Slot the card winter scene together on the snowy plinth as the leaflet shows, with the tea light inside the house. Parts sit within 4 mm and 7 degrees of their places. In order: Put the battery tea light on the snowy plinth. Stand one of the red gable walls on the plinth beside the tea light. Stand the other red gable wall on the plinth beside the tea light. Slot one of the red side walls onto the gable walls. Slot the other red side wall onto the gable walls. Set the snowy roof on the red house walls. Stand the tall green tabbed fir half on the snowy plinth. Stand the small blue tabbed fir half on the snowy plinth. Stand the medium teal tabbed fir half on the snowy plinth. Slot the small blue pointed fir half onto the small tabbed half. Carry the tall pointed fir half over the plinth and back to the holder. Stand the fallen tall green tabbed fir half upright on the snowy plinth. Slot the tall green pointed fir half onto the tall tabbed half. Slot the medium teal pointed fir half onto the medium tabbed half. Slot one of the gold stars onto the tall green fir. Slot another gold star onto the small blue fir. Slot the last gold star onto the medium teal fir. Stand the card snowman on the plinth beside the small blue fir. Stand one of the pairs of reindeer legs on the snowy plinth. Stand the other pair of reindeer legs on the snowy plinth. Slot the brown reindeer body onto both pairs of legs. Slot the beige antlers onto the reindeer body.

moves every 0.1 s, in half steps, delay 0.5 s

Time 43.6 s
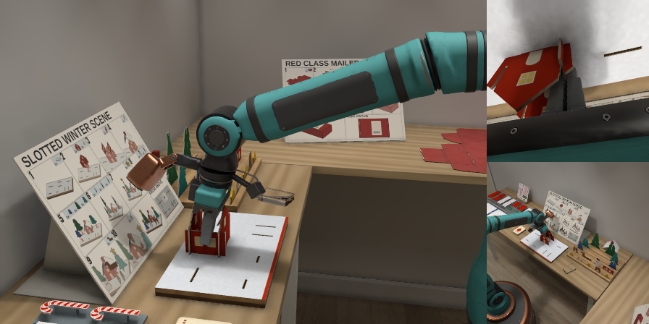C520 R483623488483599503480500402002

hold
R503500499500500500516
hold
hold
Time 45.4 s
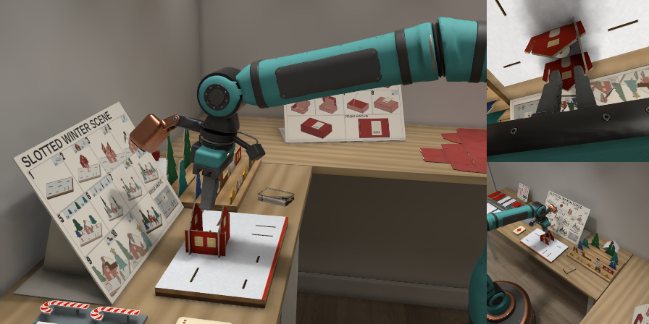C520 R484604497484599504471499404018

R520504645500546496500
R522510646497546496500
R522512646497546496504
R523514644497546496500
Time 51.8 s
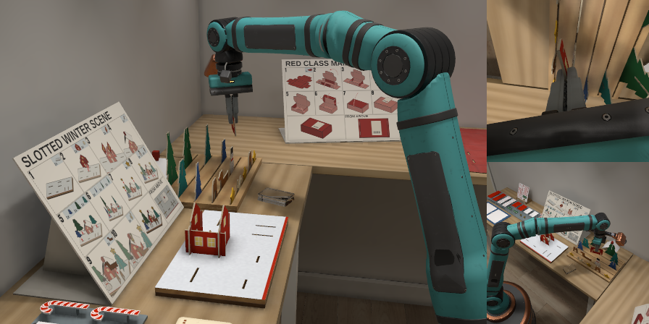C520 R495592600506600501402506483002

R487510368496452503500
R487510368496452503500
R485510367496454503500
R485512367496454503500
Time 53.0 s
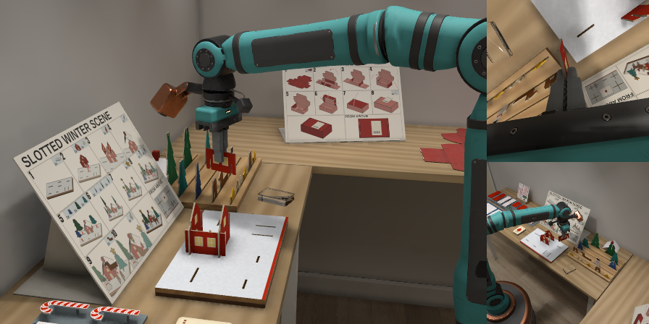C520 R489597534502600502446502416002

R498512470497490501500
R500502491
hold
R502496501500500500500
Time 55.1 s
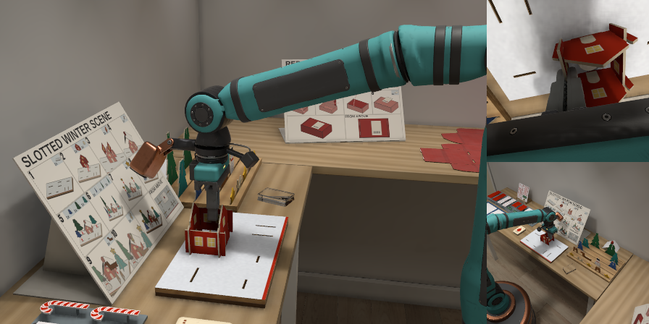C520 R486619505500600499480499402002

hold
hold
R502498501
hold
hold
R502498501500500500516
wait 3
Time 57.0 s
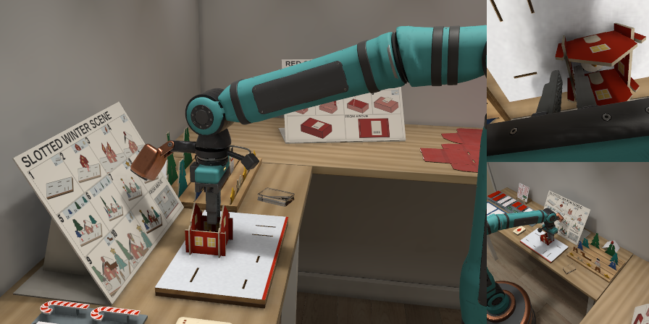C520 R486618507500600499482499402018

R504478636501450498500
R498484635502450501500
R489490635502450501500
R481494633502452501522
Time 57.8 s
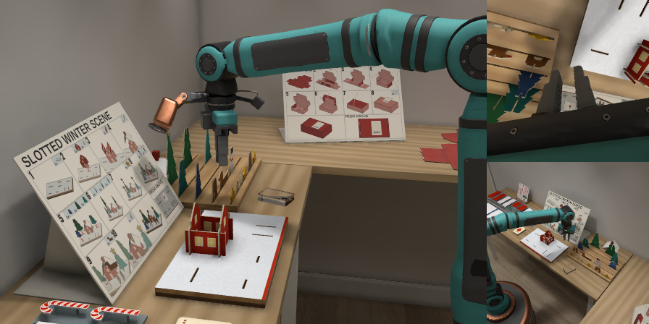C520 R489601546500600499531499405018

R435498617502452501500
R426498612500450500500
R415502607500450500500
R409504601502450501500
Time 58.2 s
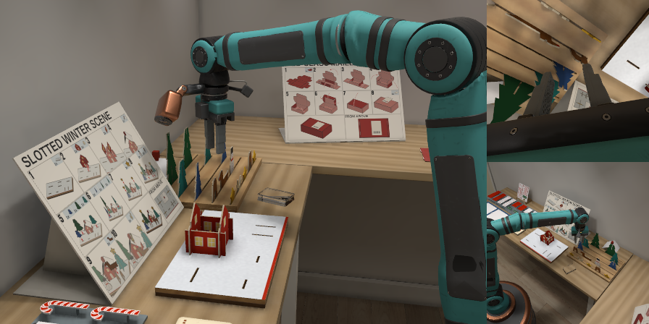C520 R483600568501600499557499418040

R404508594502452501500
R400512589502452501500
R395520582502452501500
R395530577502452501500
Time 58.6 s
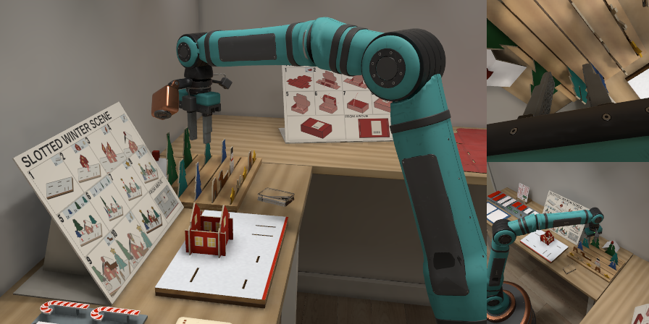C520 R472600588500600499578499437040

R410544558502460501500
R432552543502470501500
R462542520500484500500
hold
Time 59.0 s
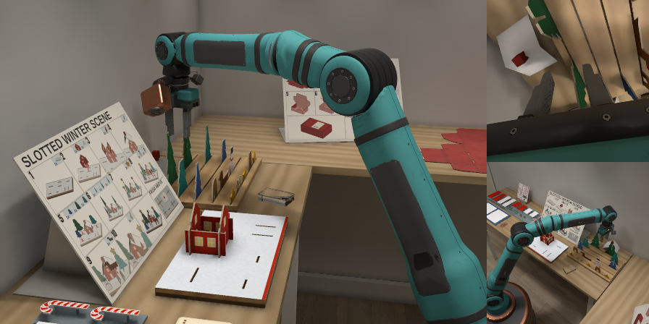C520 R456602604500600499592499462040

R496504500500498500500
hold
hold
hold
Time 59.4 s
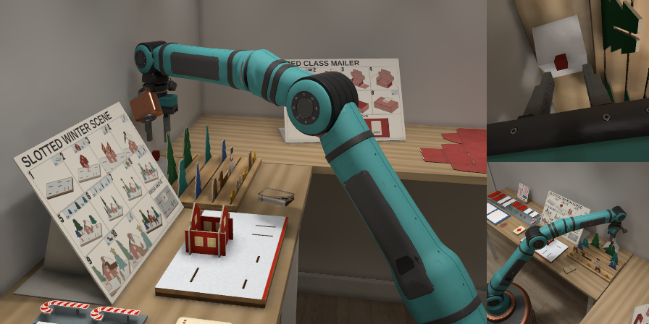C520 R442608613500600500598500482040

hold
hold
R500496496
R501496494
hold
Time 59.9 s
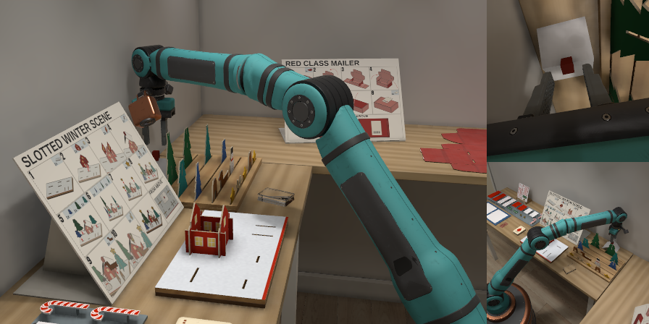C520 R440611614500600500599500485040

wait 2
R501516498502506501500
R500534500502510501500
R500550500
R499548497500506500500
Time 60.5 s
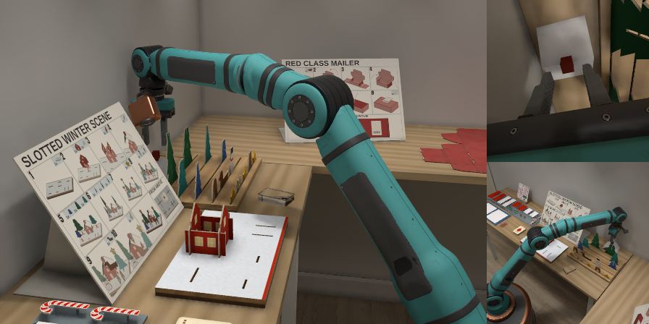C520 R440611614500600500599500485040

R499532497
hold
hold
R501496498500500500472
hold
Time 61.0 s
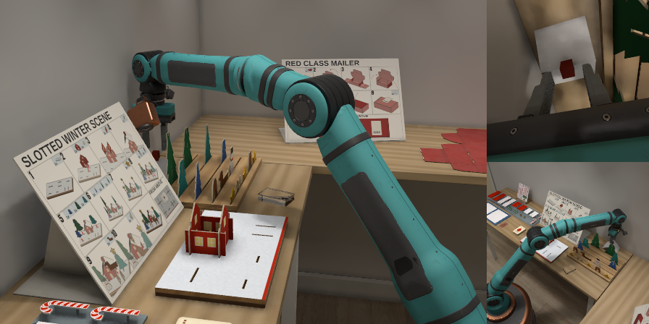C520 R440615614500600500598500482040

hold
hold
hold
R502498496500500500493
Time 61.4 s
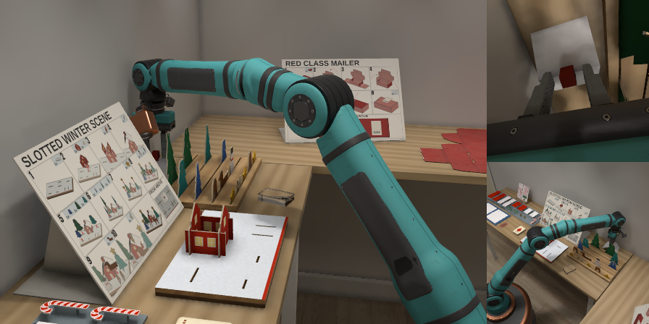C520 R439620614500600500598500480040

R502498496500500500504
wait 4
R501468498
R501438498
R501396498
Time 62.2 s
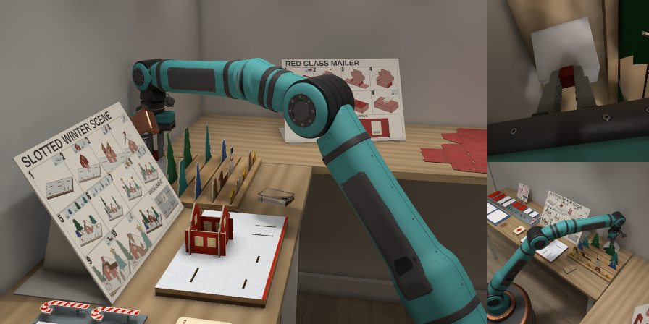C520 R440620614500600500598500480018

R502372496
R502358496
R502354492
R508358477
R515366456
R526386426
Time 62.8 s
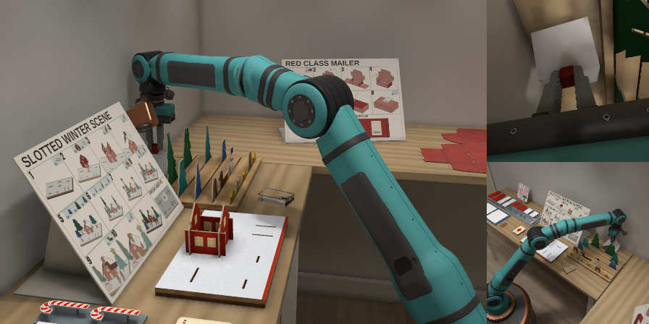C520 R439613614500600500598500480018

R536408399
R545440379
R549462367
R550484364
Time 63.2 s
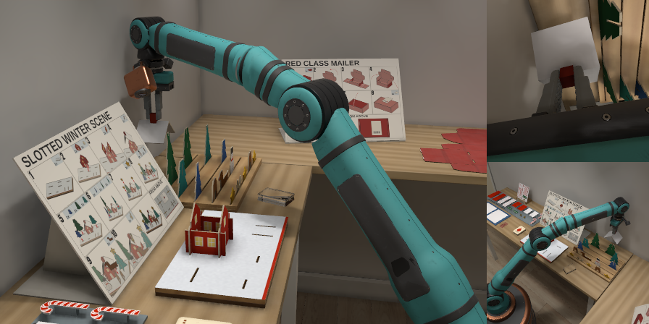C520 R440592614500600500598500480018

R550496361
R550508364
R550514361
R550518364
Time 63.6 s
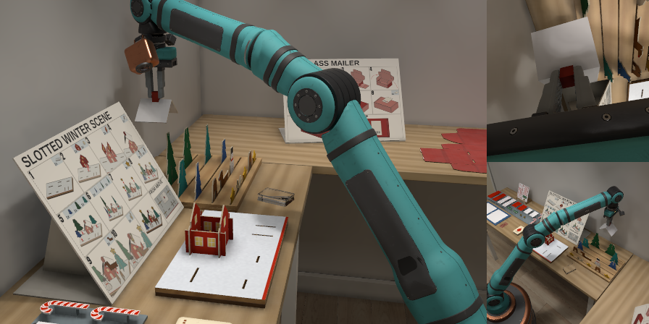C520 R444575602500600500598500480018

R550520361
R550520364
R549520363
R550522364
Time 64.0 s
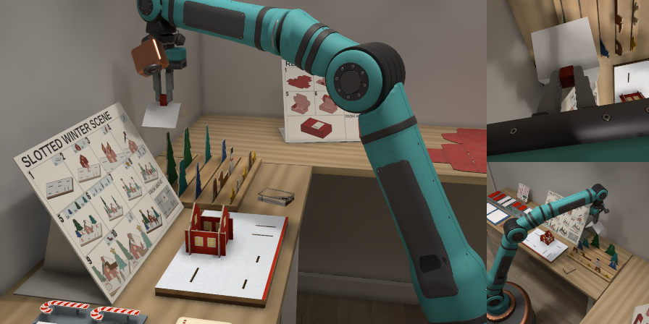C520 R453572577500600500598500480018

R550522365
R550526364
R550526365
R550532365
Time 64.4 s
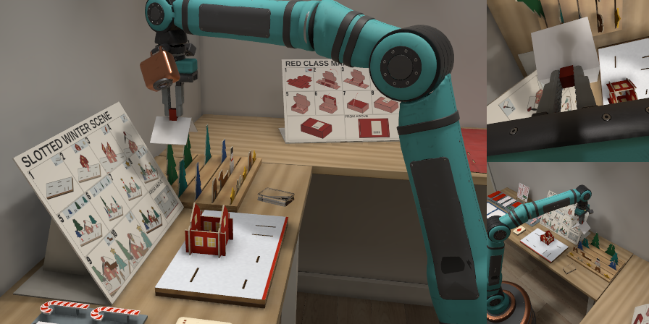C520 R462576555500600500598500480018

R548536369
R548544372
R545552379
R538562400
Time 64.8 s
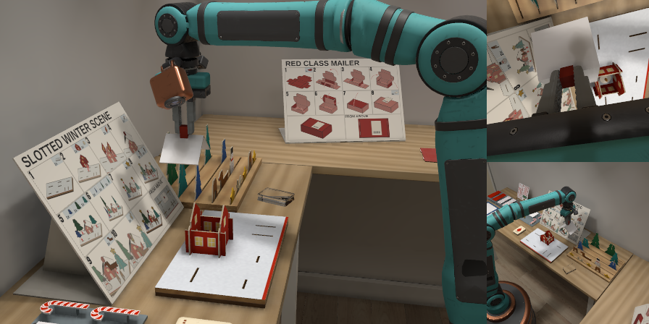C520 R470580533500600500598500480018

R528564427
R517548459
hold
hold
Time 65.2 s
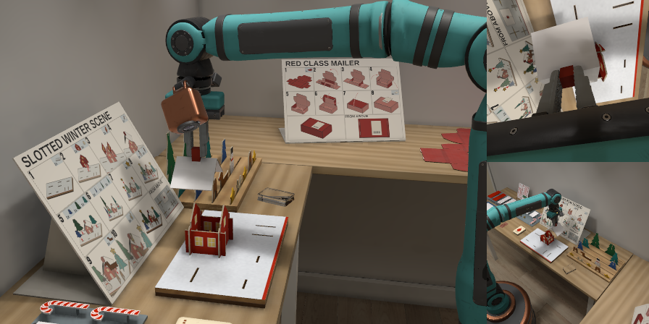C520 R478587511500600501598500480018

hold
hold
hold
R502498501
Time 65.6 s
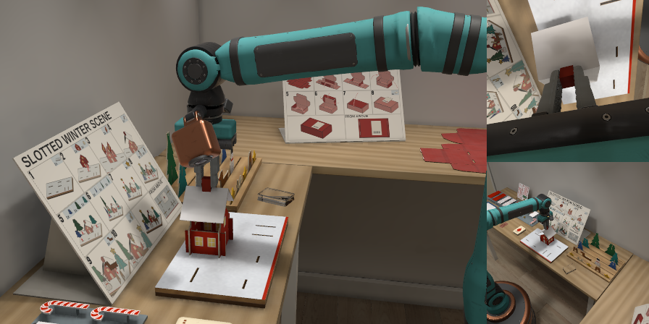C520 R484597497500600500598500480018

R501498503
hold
R502498501
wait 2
R503510499
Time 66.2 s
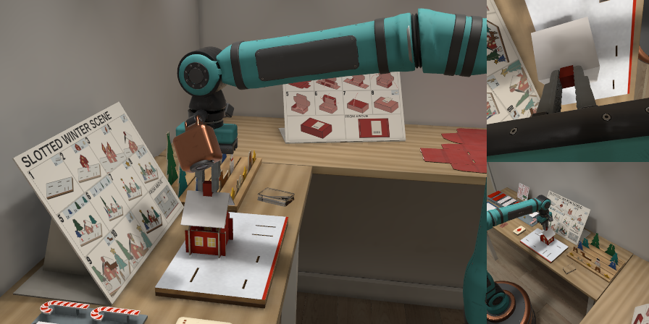C520 R484598496500600500598500480018

R504522500
R504532500
R504530500
R503520499
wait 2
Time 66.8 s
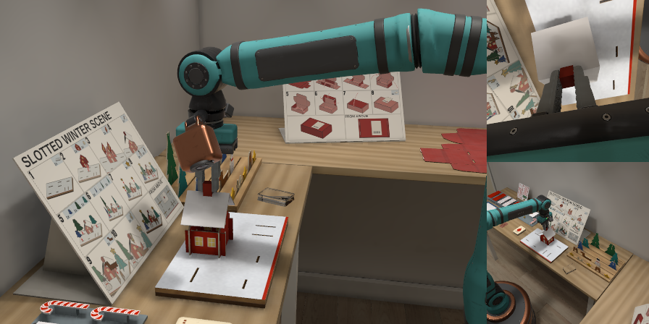C520 R484598497500600500598500480018

hold
R503500499500500500517
hold
hold
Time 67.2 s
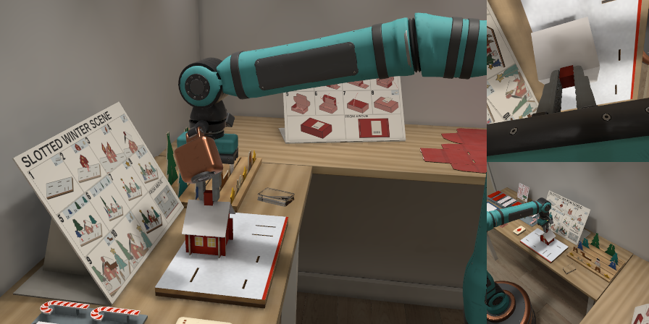C520 R484603497500600500598500480018

hold
hold
hold
R499472506
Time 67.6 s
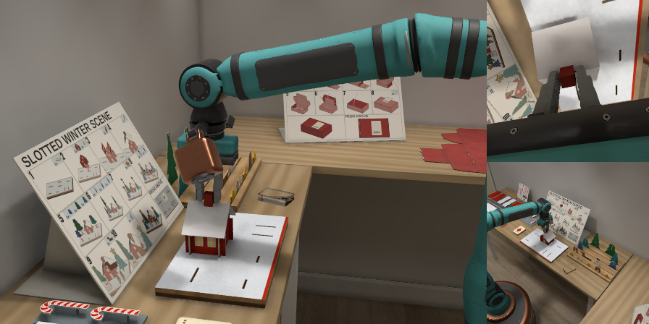C520 R484604497500600500598500480033

R497446519
R491422550
R489418580
R483432611
R479450627
R479468636
R477480640
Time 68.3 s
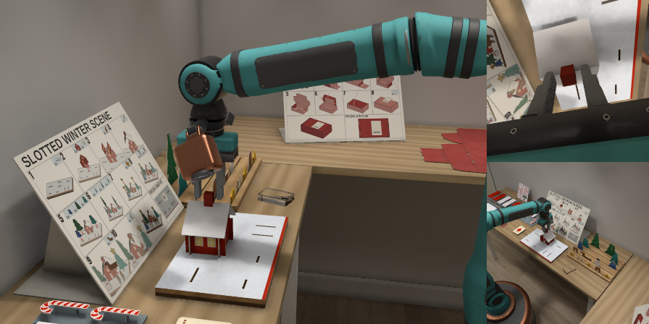C520 R484601498500600500598500480035

R479490641
R478498643
R478504643
R478506643503500499488
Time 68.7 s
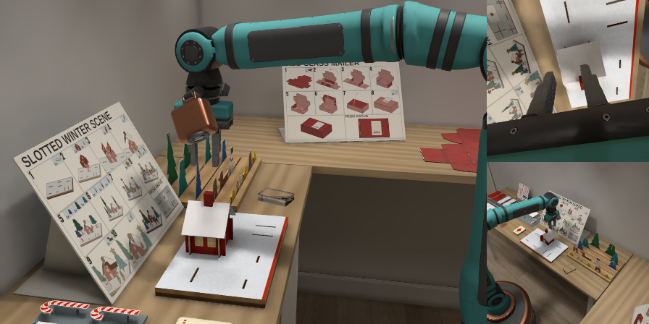C520 R481589513500600499598500480035

R477506640
R477506640
R477508640
R479508641
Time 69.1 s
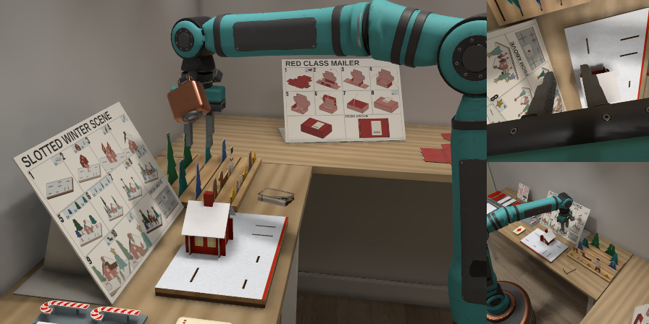C520 R477587536500600499598500480035

R477508640
R478508638
R477510640
R478512638
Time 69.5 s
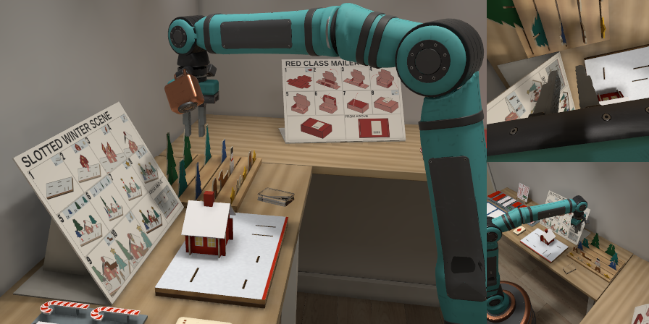C520 R472588560500600500598500480023

R476514637
R478516634
R480520618
R484524598
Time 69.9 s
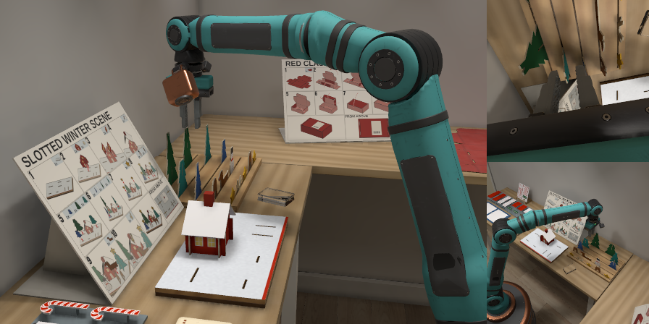C520 R468590583500600500598500480023

R491518559
R497508528
hold
hold
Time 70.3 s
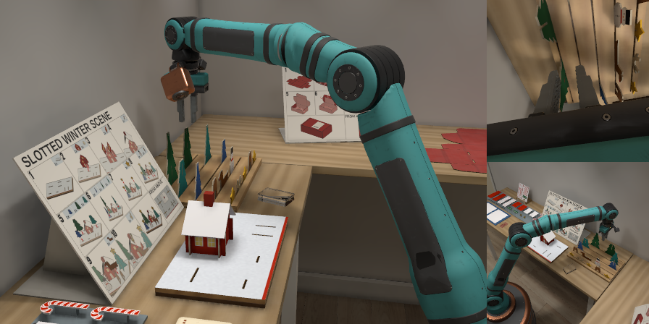C520 R464592607500600500598500480023

hold
hold
hold
hold
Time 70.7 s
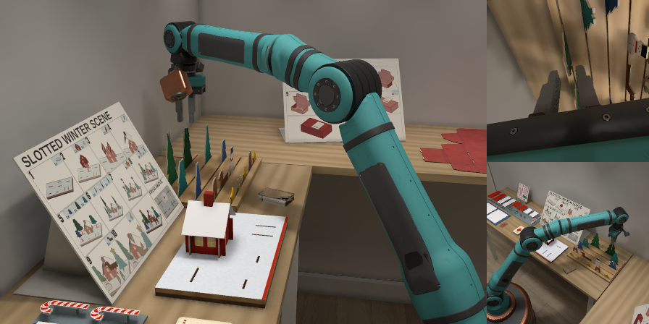C520 R461596620500600500598499480023

R500496496
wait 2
R500522496
R500548496499502502500
R500568496
R502566496
